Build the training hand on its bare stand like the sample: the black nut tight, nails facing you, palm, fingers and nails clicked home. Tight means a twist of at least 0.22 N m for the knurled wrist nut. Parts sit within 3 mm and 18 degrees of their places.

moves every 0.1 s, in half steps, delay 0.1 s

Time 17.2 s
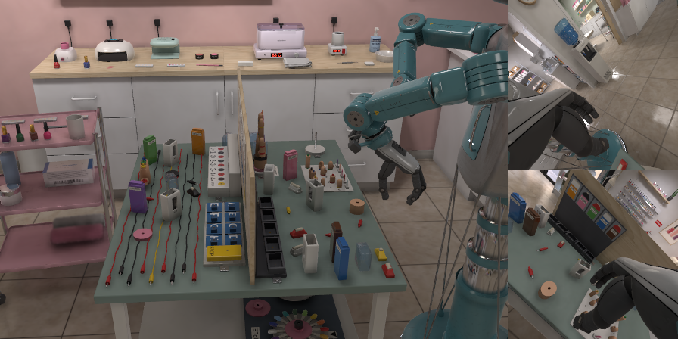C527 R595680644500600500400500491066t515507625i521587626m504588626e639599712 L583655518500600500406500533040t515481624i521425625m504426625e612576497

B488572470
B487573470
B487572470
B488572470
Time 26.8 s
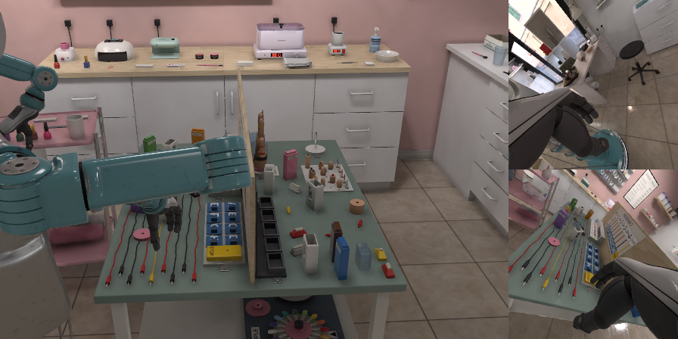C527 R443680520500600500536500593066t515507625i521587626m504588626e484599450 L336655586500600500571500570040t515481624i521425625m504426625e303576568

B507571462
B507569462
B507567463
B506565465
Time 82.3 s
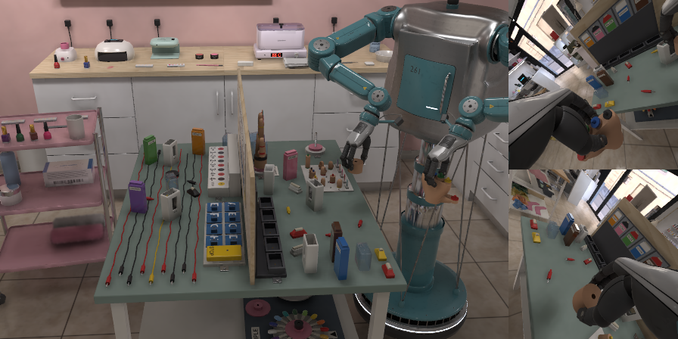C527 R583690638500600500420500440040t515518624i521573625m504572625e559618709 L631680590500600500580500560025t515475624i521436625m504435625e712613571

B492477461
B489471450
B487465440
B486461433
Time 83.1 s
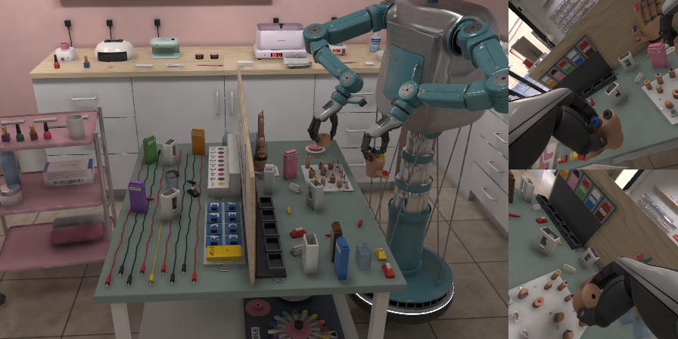C527 R563691696500600500405500468040t515518624i521573625m504572625e563618770 L593680636500600500595500531025t515475624i521436625m504435625e666613591

Lt500480495i499511497m500509497 B486463435
B487467442
B490473452
B493479464
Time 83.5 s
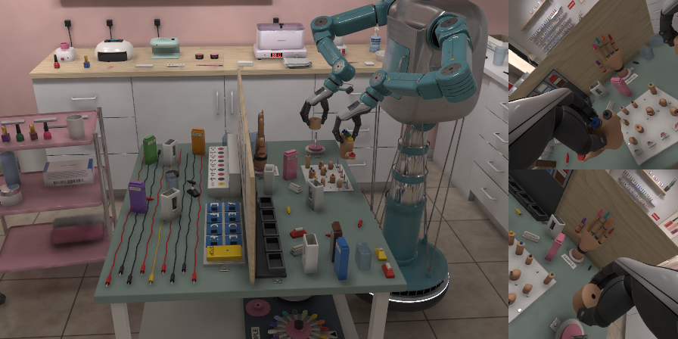C527 R561690735500600500401500488040t515518624i521573625m504572625e576618807 L578680670500600500599500511025t514475624i521436625m504435625e640613611

B496487477
hold
hold
hold
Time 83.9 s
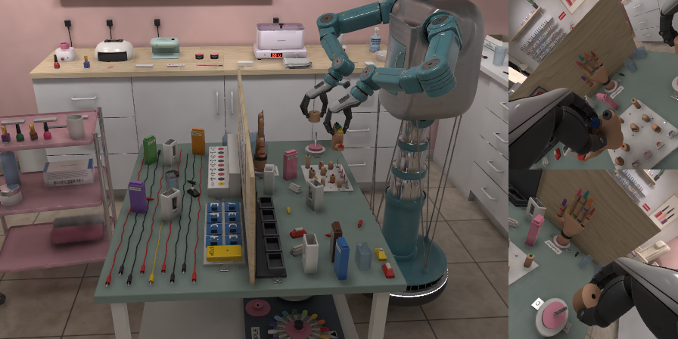C527 R563690750500600500400500496040t515518624i521573625m504572625e582618820 L575680683500600500600500504025t514475624i521436625m503435625e632613620

hold
hold
hold
Rt500512498i500492498
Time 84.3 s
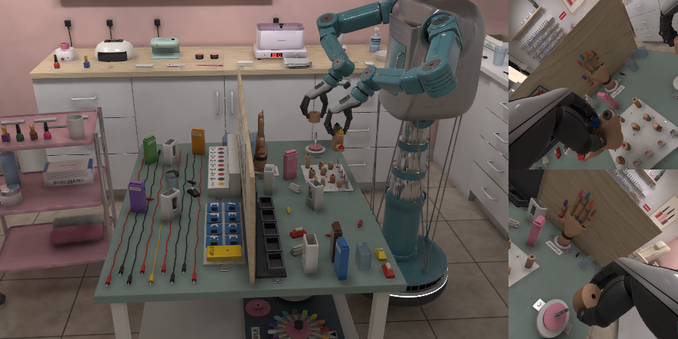C527 R562690749500600500400500495040t515518624i521573625m504572625e582618819 L575680682500600500600500504025t514475624i521436625m503435625e632613619

hold
hold
hold
R501504499
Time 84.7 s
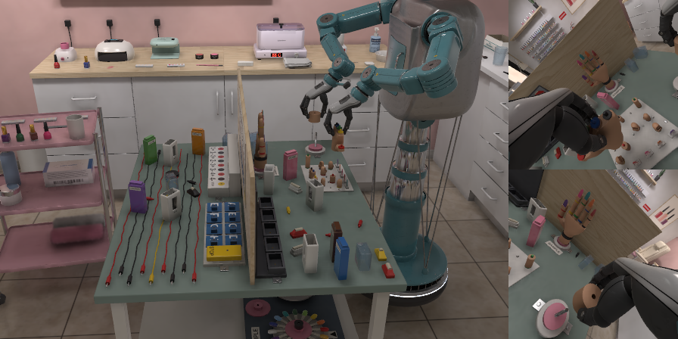C527 R562690749500600500400500495039t515518624i521573625m504572625e582618819 L575680682500600500600500504025t514475624i521436625m503435625e632613620

R503508497
R504510498
R504510498
R504512498
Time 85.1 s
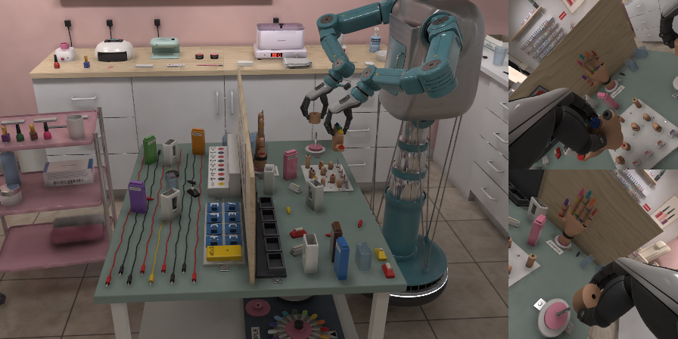C527 R563692749500600500400500495039t515518624i521573625m504572625e582619819 L575680682500600500600500504025t514475624i521436625m503435625e632613620

R503512497 Lt502480494m501509496
R503510497
R504510498500500497500
R504510498
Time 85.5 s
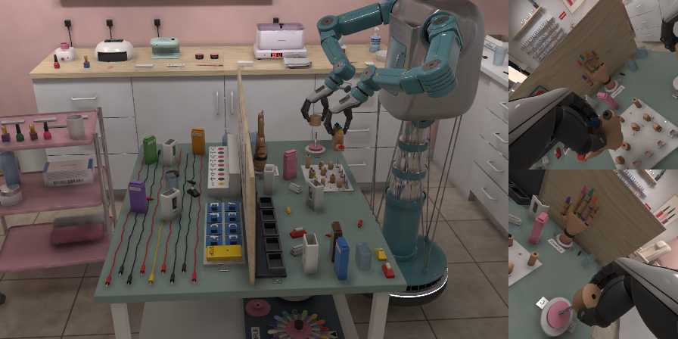C527 R563694748500600500400500495039t515518624i521573625m504572625e583621818 L575680682500600500600500504025t514475624i521436625m504435625e632613620

R504512498
R504512498
R504512498
R503510497
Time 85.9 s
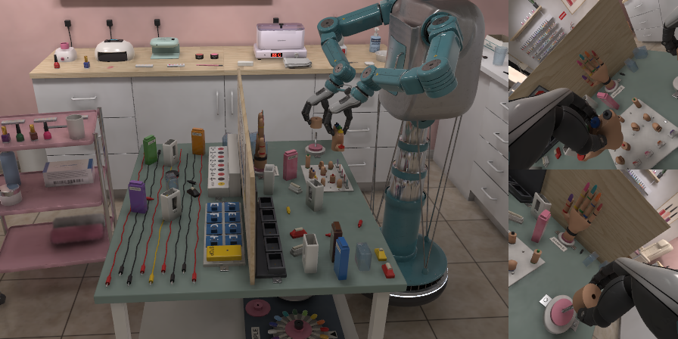C527 R564697748501600500400501495039t515518624i521573625m504572625e583622818 L575680682500600500600500504025t514475624i521436625m504435625e632613620

R503510497
R504510498
R503512500
R503512500
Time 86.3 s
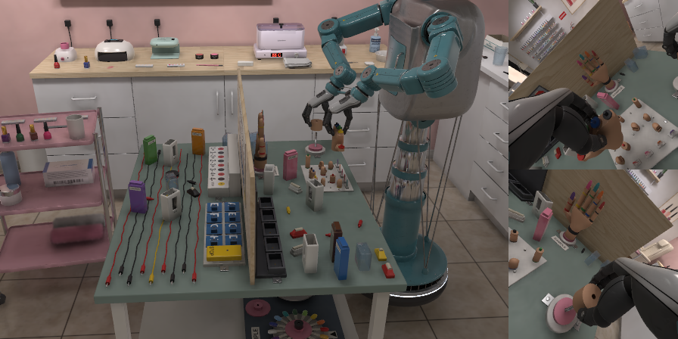C527 R565699747501600500400501495039t515518624i521573625m504572625e584624817 L575680682500600500600500504025t514475624i521436625m504435625e632613620

R501510499
R500510500
R500510500
R500510500e500500494
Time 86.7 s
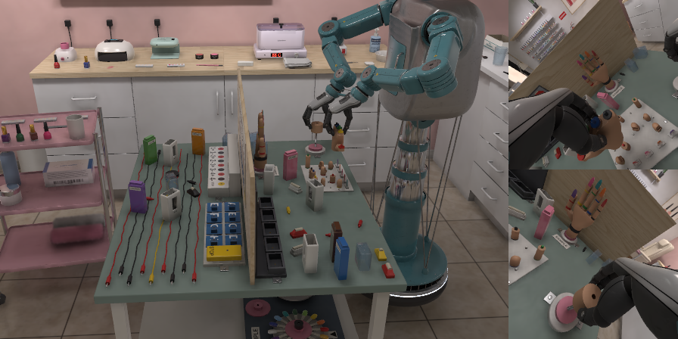C527 R565701747501600500400501495039t515518624i521573625m504572625e584625816 L575680682500600500600500504025t514475624i521436625m504435625e632613620

R500510500
R500510500
R501512499
R501508499
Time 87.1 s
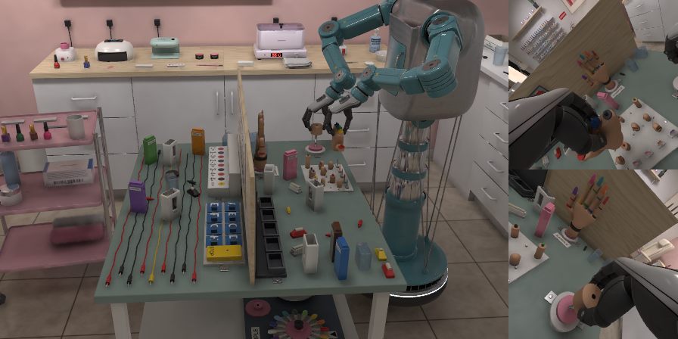C527 R565704747501600500400501495039t515518624i521573625m504572625e584626816 L575680682500600500600500504025t514475624i521436625m504435625e632613620

hold
R500502500
Rt502512498
hold
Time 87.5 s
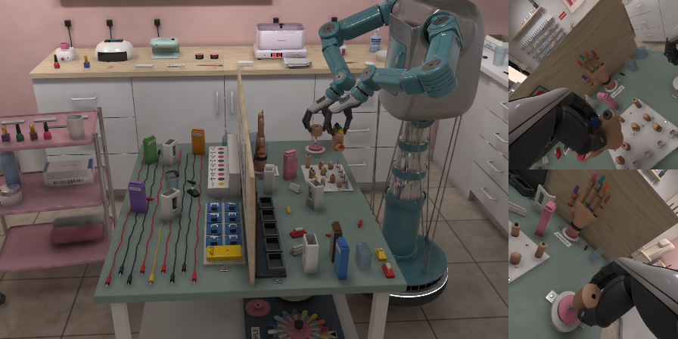C527 R565705747501600500400501495039t514518624i521573625m504573625e585627815 L575680682500600500600500504025t514475624i521436625m504435625e632613620

hold
R501504501
R501512501
R501520499
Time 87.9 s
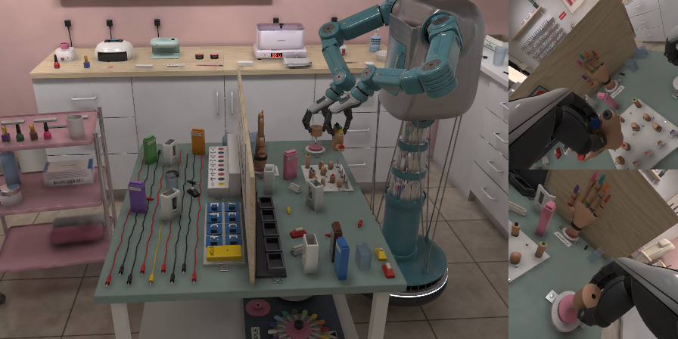C527 R565705747501600500400501495039t515519624i521573625m504573625e585627815 L575680682500600500600500504025t514475624i521436625m504435625e632613620

R501524499
R501528499
R501530499
R501528499
